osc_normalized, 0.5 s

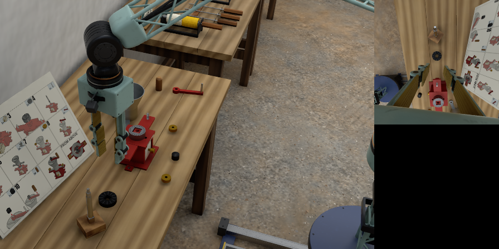R 900 535 177, -1 -1 -100, 98 -20 -1, 50. Camera 446 1470 1078, 20 -77 -61, -95 -29 6

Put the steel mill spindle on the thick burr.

[0.014, 0.624, 0.071, 0.000, -0.016, -0.001, 0.48]
